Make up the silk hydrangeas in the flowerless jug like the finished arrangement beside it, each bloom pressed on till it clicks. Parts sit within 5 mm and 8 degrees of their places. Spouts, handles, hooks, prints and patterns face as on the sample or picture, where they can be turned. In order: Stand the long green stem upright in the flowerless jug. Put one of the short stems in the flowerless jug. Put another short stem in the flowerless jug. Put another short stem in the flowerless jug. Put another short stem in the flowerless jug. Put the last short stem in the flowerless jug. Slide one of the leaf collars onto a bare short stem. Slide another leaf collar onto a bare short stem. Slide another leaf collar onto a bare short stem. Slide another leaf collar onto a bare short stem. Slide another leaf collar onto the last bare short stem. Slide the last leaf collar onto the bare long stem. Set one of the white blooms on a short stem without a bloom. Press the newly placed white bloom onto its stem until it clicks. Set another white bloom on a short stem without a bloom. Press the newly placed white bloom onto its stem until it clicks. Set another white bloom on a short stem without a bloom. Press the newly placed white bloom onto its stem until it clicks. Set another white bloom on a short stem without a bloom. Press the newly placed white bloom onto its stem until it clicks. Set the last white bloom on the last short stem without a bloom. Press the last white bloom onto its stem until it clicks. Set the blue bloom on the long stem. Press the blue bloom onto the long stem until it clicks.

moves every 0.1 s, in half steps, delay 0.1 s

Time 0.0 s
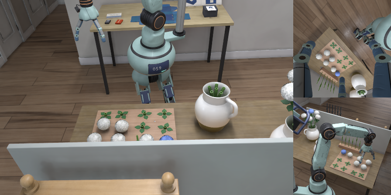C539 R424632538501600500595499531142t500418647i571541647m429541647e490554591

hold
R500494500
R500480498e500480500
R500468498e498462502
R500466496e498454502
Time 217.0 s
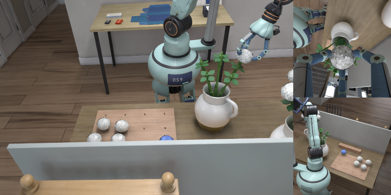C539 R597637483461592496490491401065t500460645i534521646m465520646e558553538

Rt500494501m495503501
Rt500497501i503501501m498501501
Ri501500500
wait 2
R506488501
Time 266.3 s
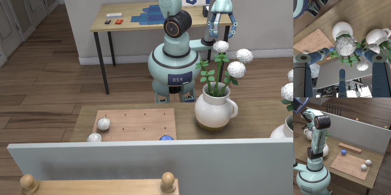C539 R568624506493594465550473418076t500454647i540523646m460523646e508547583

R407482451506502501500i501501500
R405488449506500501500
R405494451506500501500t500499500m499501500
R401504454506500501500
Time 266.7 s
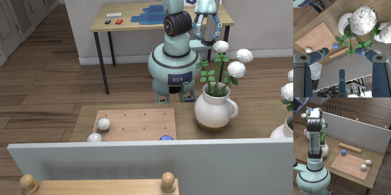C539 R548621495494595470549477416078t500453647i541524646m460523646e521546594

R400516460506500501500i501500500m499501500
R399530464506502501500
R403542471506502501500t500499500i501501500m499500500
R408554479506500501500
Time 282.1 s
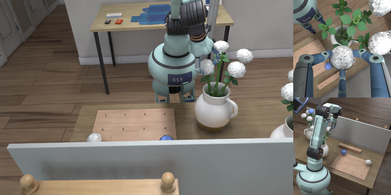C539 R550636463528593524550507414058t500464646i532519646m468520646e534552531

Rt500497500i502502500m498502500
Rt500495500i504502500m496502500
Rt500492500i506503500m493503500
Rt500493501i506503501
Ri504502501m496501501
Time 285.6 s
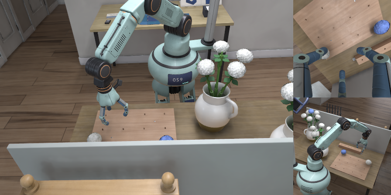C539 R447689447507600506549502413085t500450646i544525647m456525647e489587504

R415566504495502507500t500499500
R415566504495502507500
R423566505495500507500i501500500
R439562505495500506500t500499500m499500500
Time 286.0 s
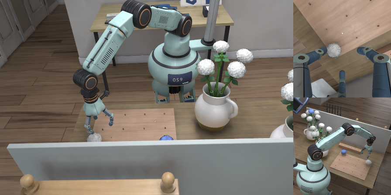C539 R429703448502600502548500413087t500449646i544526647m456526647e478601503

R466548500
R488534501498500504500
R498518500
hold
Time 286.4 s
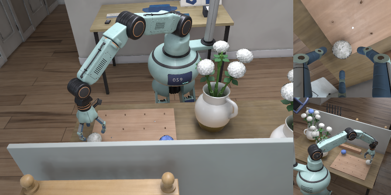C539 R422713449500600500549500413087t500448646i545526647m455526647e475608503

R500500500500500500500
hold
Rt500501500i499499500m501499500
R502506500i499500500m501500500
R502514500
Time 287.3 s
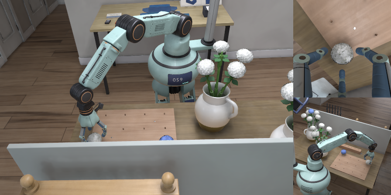C539 R422721449500600500549500413079t500452646i541524647m459524647e474612502

R502530500t500504500i495497500m505497500
R500518500t500501500i500501500m501500500
R500510500i500501500m500501500
Ri502501500m498501500
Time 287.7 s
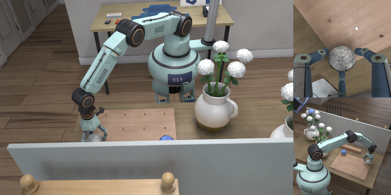C539 R422725449500600500549500413075t500454646i539523647m461523647e473615501

hold
Rt500505500i496497500m504497500
hold
Rt500505500
Rt500505500i495497500m501500500
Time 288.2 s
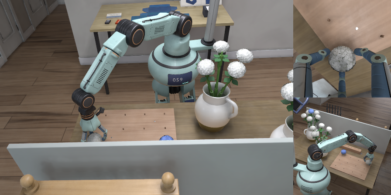C539 R422725449500600500549500413069t500458647i537521647m463521647e473615501

Rt500503499i496498499m504498499
Rt500506499i492495498m509495498
Rt500506499i491494498m510494498
Ri492495498
hold
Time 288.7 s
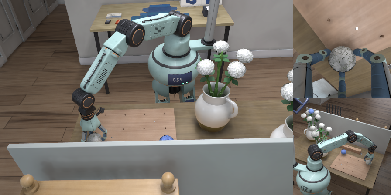C539 R422725449500600500549500413067t500458646i536521646m464521646e473615501

hold
hold
R500494500
R500486500
R500476500
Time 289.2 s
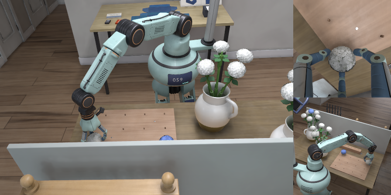C539 R422725449500600500549500413067t500458647i536520646m464520646e474614501

R500468500
R500462500
R500462500
R500472500
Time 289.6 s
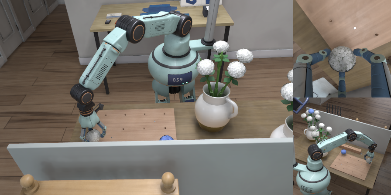C539 R422717449500600500549500413067t500458647i536520646m464520646e475609502

R500484500
R500492500
hold
hold
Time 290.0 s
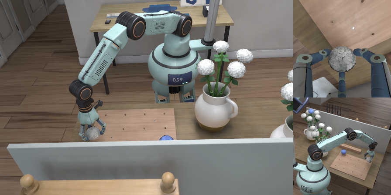C539 R423714449500600500549500413067t500458647i536520646m464520646e475608502

hold
R510494503
R521484508500498498500
R543470515498498496500
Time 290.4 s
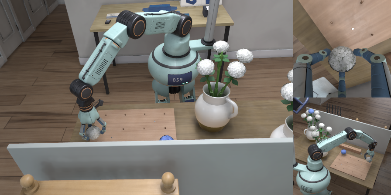C539 R425713450500600500549500413067t500458647i536520646m464520646e476605503

R562456521497498494500
R576446525497496494500
R583442528497496494500
R587440530497496494500
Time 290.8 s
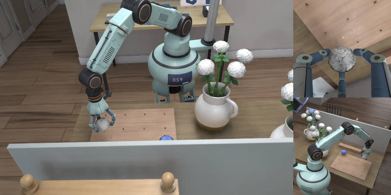C539 R440702455504600497551495414067t500458647i536520646m464520646e485587507

R585440530497496492500
R583440528497494492500
R583442528497494492500
R585440528497496492500
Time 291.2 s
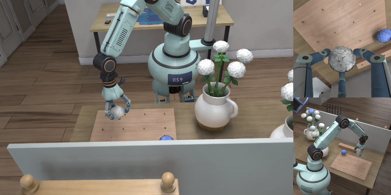C539 R458689461509599494554490416067t500458647i536520646m464520646e497571515

R587438530497496492500
R585440530497496492500
R583440528497496492500
R585440528497494492500
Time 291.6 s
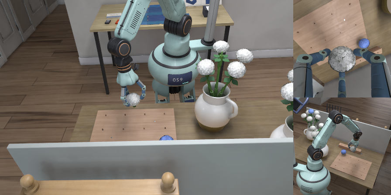C539 R477676468514599491555485418067t500458647i536520646m464520646e509558525

R585440528495494491500
R585440528495496491500
R585438528497496494500
R585438528497496494500
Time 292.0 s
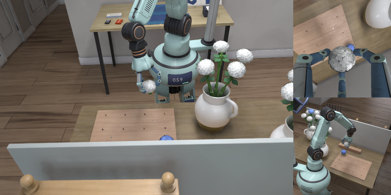C539 R496663474519597488557479421067t500458647i536520646m464520646e522549539

R585440528497496492500
R585440528495496491500
R583440528495494491500
R585438528495494491500
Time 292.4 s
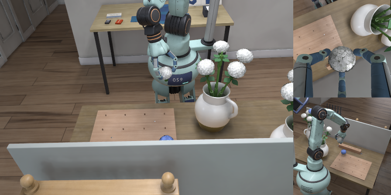C539 R514650481524596485559473423067t500458647i536520646m464520646e533544556

R586440526497496492500
R586440526497496494500
R582442525495496493500
R577446527495496491500
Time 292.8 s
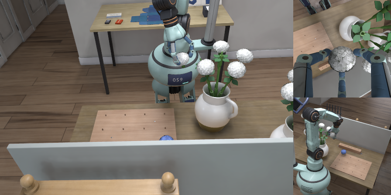C539 R533637487528594482559468426067t500458647i536520646m464520646e538543574

R568452522497496494500
R547476511498496496500
R530498501
R512504497
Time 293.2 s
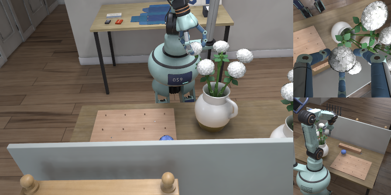C539 R544631490531593481560465428067t500458647i536520646m464520646e538544582

R504502498500500498500
hold
hold
hold
R500500502
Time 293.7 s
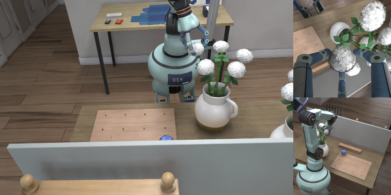C539 R544632490532593481560465428067t500458647i536520646m464520646e538544582

R502502504
R503502506
R505504509
R505504509
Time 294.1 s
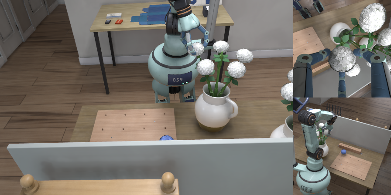C539 R545632491532593481560465428067t500458647i536520646m464520646e538544583

R505504509500500502500
R505504509
R505506511
R505506509
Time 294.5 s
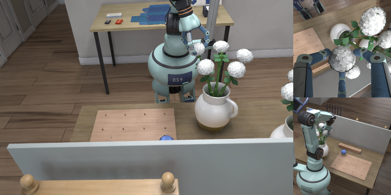C539 R546633493531593481560465428067t500458647i536520646m464520646e537544586

R505504509t500507499i493495499
R504506504
R504508502
R504510500
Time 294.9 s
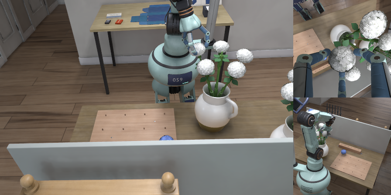C539 R547635495531593481560465428067t500458647i536520647m464520646e537544586

R504510498
R504510498
R502510498
R502508498
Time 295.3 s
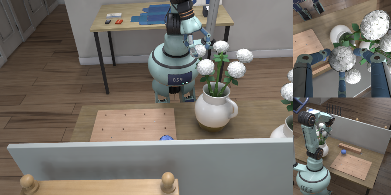C539 R548637494531593481560465428067t500458647i536520647m464521646e537544585

R502506498
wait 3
Rt500503499i496498499m504498499
Rt500501500i499500500m501500500
Rt500498500i502501500m498501500
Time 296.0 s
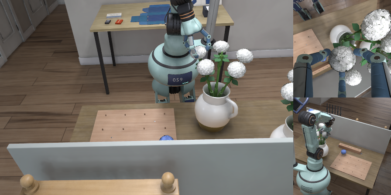C539 R548638494531593481560465428069t500458647i537521647m463521647e536544585

Rt500496500i504502500m496502500
Rt500494500i505503500m495503500
hold
hold
Rt500499500i501501500
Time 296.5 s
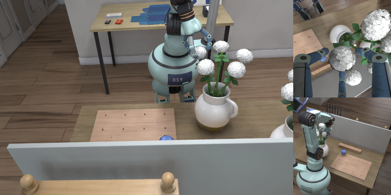C539 R548638494531593481560465428080t500452647i542524647m459524647e536544585

R500498500t500503500i496498500m504498500
R498492502t500509499i489494499m511494499
R496490502t500510500i491495500m509495500
Rt500506499i493496499m507496499
Rt500519495i477487492m522487492
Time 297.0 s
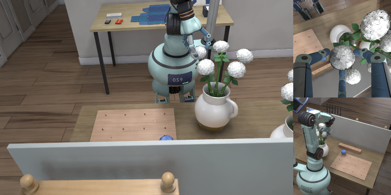C539 R548636494531593481560465428064t500460646i534520646m466520646e537544586

Rt500532488i462478480m538478480
Rt500537483i456475472m543475472
Rt500536484i458475473
R502504500m542476473
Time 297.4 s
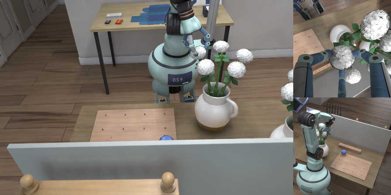C539 R548636494531593481560465428057t500463645i531519646m468518646e537544586

R504510498
R504516496t500534485
R507520495
R511526493
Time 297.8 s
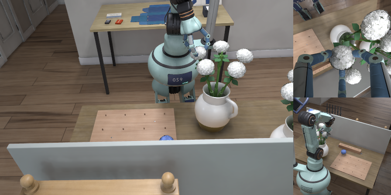C539 R548637494531593481560465428057t500464645i531519646m468518645e536544585

R513532493500500500500
R513532493
hold
R511528493
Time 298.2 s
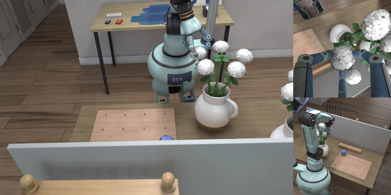C539 R548637494531593480560464428057t500464645i531520645m468519645e536544585

R507518495
R504510498
R502502500
R500498500t500518495i477486491m524486491
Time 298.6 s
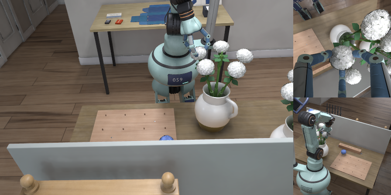C539 R548637494531593481560465428057t500464645i531519645m468519645e537544585

Rt500500499i499500500m501500500
Rt500498500i502501500m498501500
Rt500496500i503502500m497502500
Rt500494501i506503500m494503500
Rt500492501i507503500m494503500
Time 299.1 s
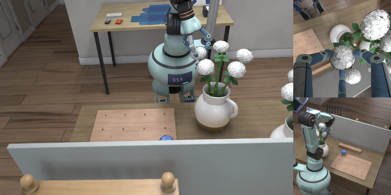C539 R548637494531593481560465428064t500460645i534521646m465520646e537544586

Rt500495501
Ri503500501m498501501
hold
hold
R496488504
